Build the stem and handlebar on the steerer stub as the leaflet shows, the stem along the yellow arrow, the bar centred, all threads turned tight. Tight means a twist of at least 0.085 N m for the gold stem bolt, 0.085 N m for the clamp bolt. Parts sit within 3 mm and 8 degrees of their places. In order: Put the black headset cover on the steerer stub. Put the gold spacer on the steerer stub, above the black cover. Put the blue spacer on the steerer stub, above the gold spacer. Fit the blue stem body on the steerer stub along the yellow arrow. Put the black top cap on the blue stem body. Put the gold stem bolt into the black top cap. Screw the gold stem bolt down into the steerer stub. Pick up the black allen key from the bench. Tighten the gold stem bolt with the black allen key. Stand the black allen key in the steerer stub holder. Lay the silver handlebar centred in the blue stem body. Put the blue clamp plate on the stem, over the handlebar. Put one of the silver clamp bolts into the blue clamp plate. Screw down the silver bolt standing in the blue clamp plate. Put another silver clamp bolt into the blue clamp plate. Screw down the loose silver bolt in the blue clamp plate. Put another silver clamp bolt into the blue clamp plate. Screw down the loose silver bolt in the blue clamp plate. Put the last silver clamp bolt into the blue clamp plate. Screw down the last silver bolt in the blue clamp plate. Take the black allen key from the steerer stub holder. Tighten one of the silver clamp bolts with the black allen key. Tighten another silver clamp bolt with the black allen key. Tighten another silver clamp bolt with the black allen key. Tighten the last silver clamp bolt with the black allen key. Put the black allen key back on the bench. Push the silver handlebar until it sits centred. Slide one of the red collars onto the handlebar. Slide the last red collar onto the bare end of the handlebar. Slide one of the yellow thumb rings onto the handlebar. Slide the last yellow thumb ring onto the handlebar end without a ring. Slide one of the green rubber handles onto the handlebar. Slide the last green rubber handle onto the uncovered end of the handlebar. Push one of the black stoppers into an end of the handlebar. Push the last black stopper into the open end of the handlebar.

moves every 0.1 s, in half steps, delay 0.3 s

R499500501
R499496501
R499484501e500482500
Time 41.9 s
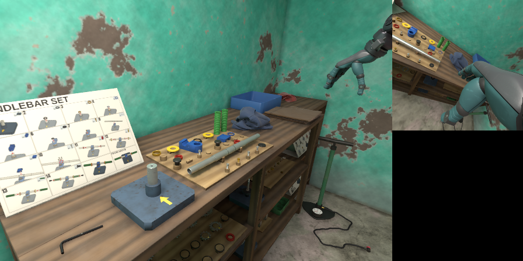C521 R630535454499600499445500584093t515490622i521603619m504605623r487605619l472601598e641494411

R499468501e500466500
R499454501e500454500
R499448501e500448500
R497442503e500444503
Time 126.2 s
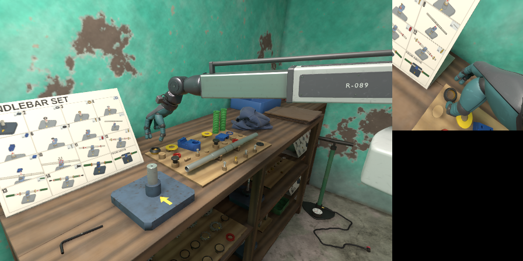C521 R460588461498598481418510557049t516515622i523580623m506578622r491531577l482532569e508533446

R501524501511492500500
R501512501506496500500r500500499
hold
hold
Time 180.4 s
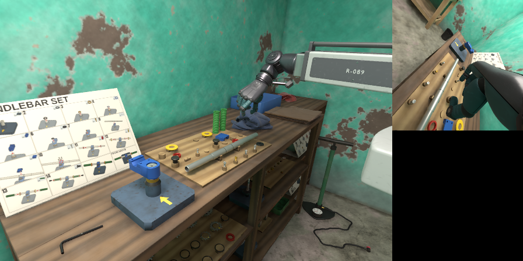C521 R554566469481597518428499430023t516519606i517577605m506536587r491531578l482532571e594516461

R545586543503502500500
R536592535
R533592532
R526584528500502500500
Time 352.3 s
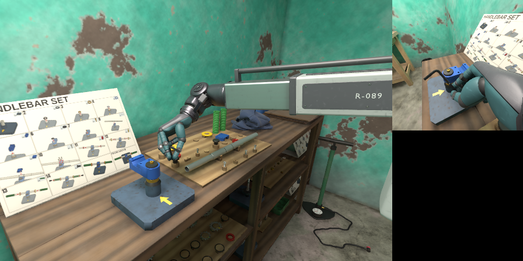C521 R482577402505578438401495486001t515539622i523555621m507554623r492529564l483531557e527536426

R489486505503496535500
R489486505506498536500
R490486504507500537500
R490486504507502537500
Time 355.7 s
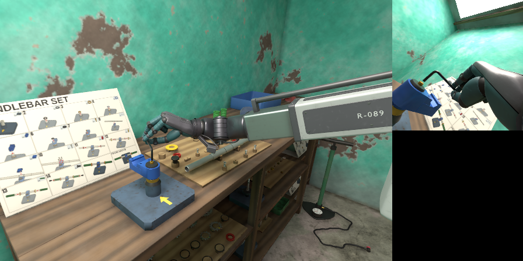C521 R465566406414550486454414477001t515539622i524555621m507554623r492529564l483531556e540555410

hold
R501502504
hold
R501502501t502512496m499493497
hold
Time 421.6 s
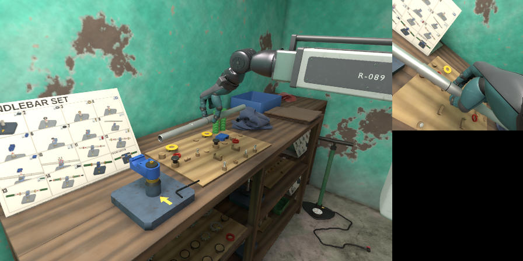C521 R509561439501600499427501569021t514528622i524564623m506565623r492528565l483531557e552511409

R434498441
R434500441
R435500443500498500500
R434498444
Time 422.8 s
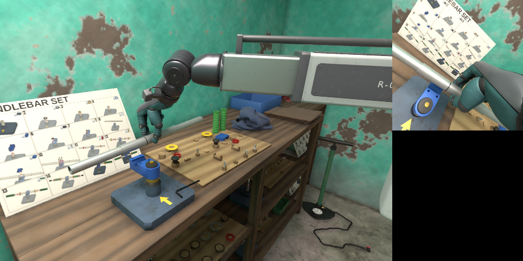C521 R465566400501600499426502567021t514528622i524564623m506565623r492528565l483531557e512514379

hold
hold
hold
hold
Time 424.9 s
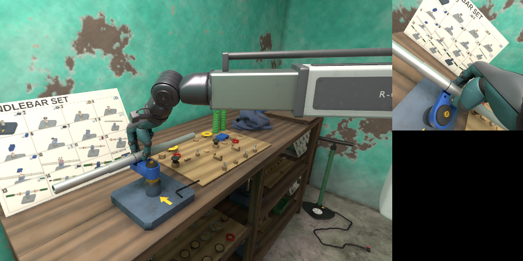C521 R461575397500600498426501567022t515528622i524564623m506565623r492529566l483531558e509522377

Rr500500503l500501504
Rm500500499r500500502l500501504
Rt500503499r499501502
Ri499498500m500499500
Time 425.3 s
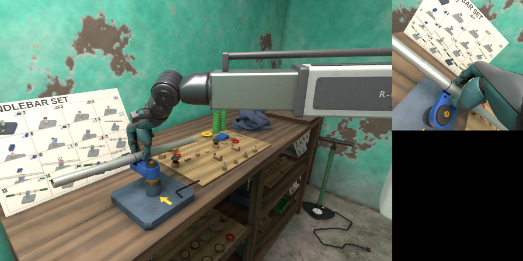C521 R461575397500600498426501567023t515527622i524564623m506565623r492530571l482531564e509522377

R500500503r500500501l501500502
R500502503t500501500i500499500m500499500
Rm500501500l501500500
Rt500499500i501501500r500500499l500500499
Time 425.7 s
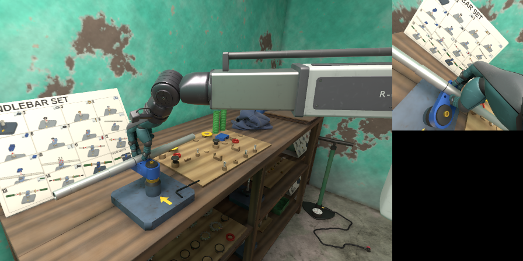C521 R461575397500600498426501567020t515529621i524563623m506564623r491531574l482531566e509522377

Rm500502500
Rt500498500i500502500m500502500
Ri500502500m500502500
Rt500497500i500504500m500504500
Rt500494500i500509500m500507500r500500501l500500502
Ri500510500m500508500r500500502l500501502
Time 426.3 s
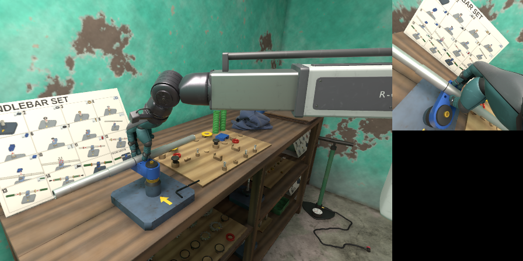C521 R461575397500600498426501567023t515527622i524565623m506566623r492530574l482531566e509522377

Rt500497500i500507500m500505500r499501503l500501502
Rm500501500l500501502
Ri500500499m500499500l500501502
R500496503i499498499r500500501
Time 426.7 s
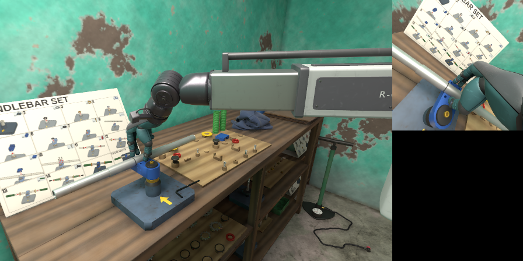C521 R461575397500600498426501567037t515522622i524574624m506574623r492531576l482532568e509523377

R500482503
R501466501
R501460501l501500501
R501464501
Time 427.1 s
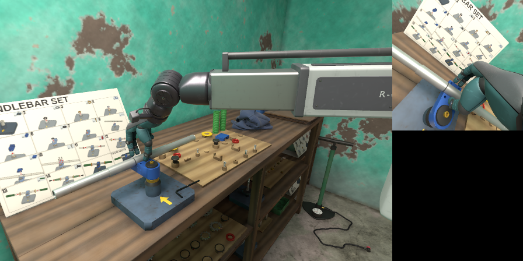C521 R461574397500600498426501567036t514522622i524573623m506573623r491531578l482533569e509521377

R500478503
R500492503l500500501
hold
hold
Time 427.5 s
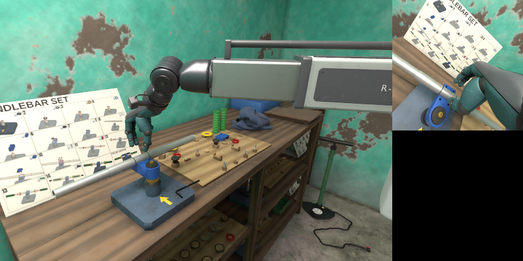C521 R461567397500600498426501567036t514522622i523573623m506573623r491531578l482532570e509515377

R515510519
R530522535
R540534542501498499500
R540540545
R526538531
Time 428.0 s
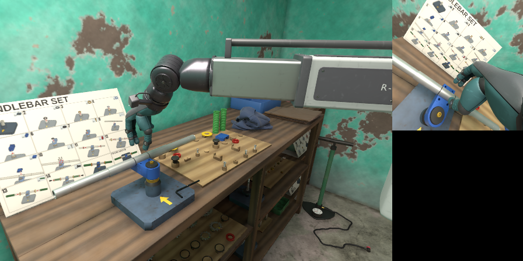C521 R463568400500600498426501567036t514522622i523573623m506573623r491531578l482532570e512517380

R511532515
R504518504
R503506503
hold
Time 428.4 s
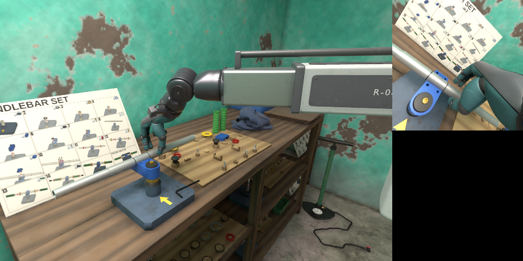C521 R470576407501600499425501567036t514522622i523573623m506573623r491531578l482532570e517524385

Rt501501500m500499500
Rt501504500i500497500m500496500
Rm500496500
Rt500504500i500496500m500496500
Rt500503500i500496500m500496500
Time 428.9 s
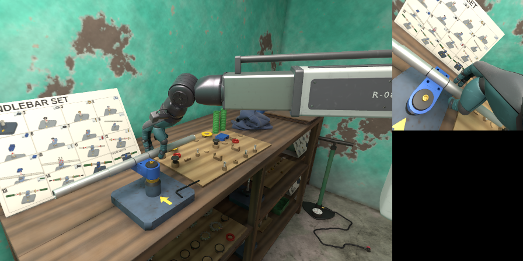C521 R470578407501600499426501567034t515523622i523572623m506572623r491531578l482532570e517525385

Rt500503500m500496500
Rt500503500i500496500m500496500
Rt500504500i500496500m500496500
Rt500499500i500496500m500501500
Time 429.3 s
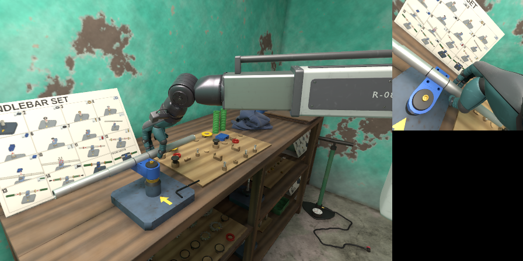C521 R470578407501600499426501567025t515527622i523567623m506567623r491531578l482532570e517525385

Rt500502500i500499500m500499500
Rt500507498i500498500m500497499r500499496l501500498
Rt501509497i500498499m500496498l502499496
Rt500509498i500496499m500495499r500499496
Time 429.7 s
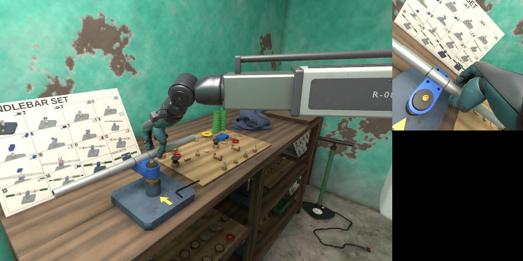C521 R470578407501600499426501567024t515527622i524565623m506566623r491531578l482532570e517524385

Rr500499496l501499496
R500500503i499495499r500499496l501499496
Rt501508498m499495498r500499496
Ri499496499r500499496l501500497
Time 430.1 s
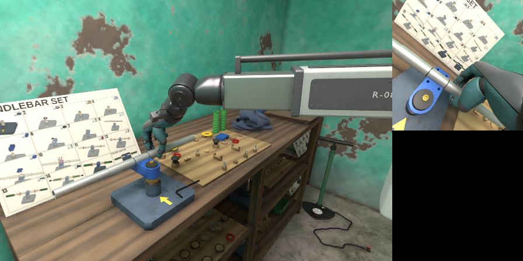C521 R470578407501600499426501567022t515529622i524565623m507565623r491530575l483531566e517525385

Rr500499496l501500497
hold
R501500504m500496499r500500496l500500498
hold
hold
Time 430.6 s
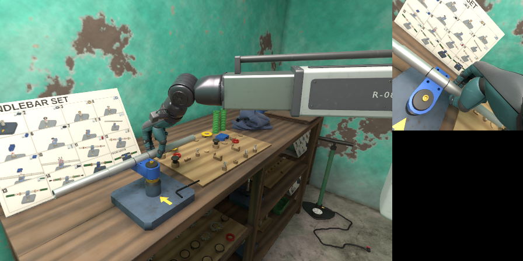C521 R470578407501600499426501567021t515528622i523565623m506565623r492529569l483530560e517525385

Rt501506499i500497500m500497499
Rt500502500i500499500m500499500r500499500
Rt500499500i500501500m500501500r500500501
hold
Rt500499500i500501500m500501500
Ri500501500m500501500
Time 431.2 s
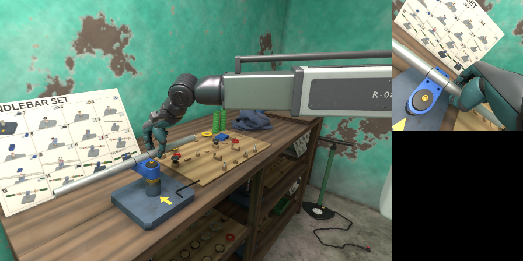C521 R470578407501600499426501567023t515528622i524565623m506565623r492528568l483531559e517525385

Rt500497500i500503500m500503500
Rt500495500i500506500m500507500r500501503l500500502
Rr500502505
Rr500502505l499501508
Ri500502500r500501506l500501508
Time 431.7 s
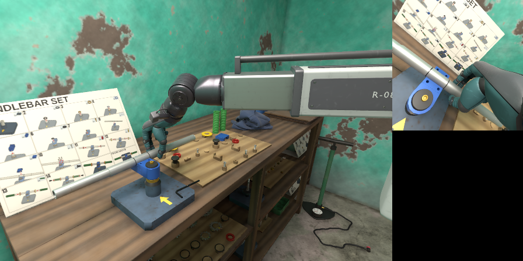C521 R470578407501600499426501567028t515525622i524568623m506568623r492529568l483531559e517525385

Rl499501508
R501498501r499501503l500501502
R501484501l500501502
R501472501t500501500l500501502
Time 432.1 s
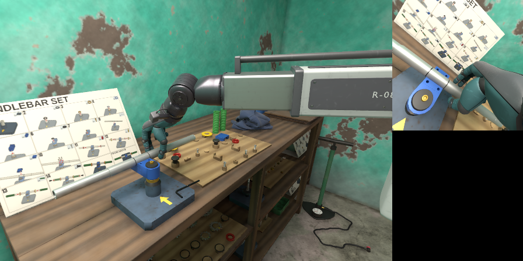C521 R470578407501600499426501567036t515522622i524572623m506573623r492531574l482531565e517525385

R500466503r500500501
R500468503
R500480503
hold
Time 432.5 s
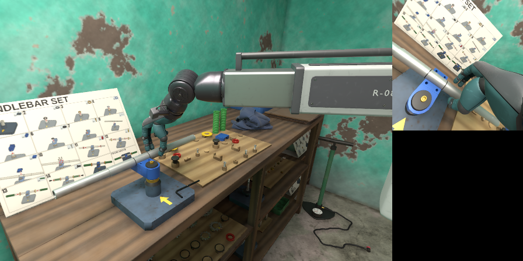C521 R470574407501600499426501567036t515522622i524573623m506573623r491532578l482532569e517520385

hold
hold
R501516501
R503532500
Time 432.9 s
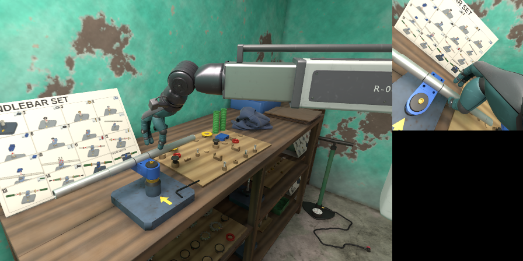C521 R470570407501600499426501567036t515522622i524573623m506573623r491532579l482532570e517518385

R503536500
R501528501
R500516503
hold
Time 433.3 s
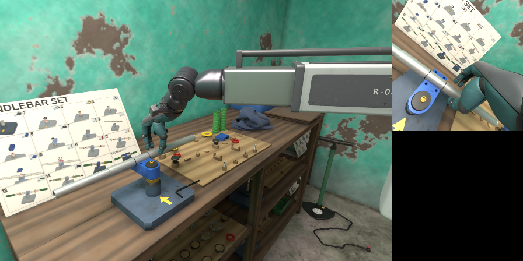C521 R470575407501600499426501567036t515522622i524573623m506573623r491532579l482532570e517521385

hold
Rt500503500i500498500m500497500
Rt500506500i500495500m500494500
hold
Rt500505500i500495500m500494500
